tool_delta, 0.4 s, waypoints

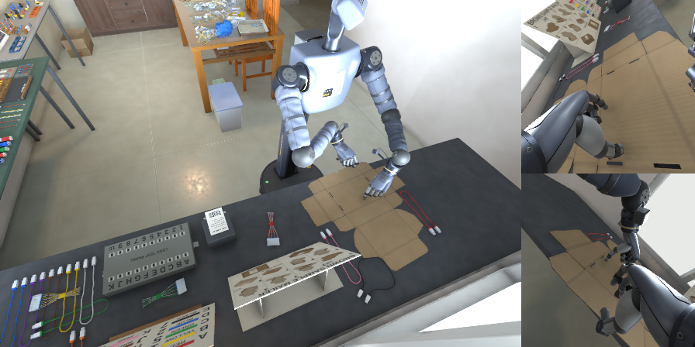R 474 964 790, 15 97 -19, 62 -24 -75, 29, tips 16 16 107, 16 78 108, 6 44 75, -10 40 66, -22 39 60. L 563 986 634, 0 100 0, 70 0 71, 51, tips 15 -2 124, 15 -92 125, 6 -44 75, -10 -40 66, -22 -39 59. Base. Camera 1012, 2 80 60, 100 -2 0

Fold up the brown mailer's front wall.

R501500500500500500501t500499500i500500500m500500500r499500500l501500500 L500501532500500500500t500500501i500500501m500500500r500500500l500500500 B500500500
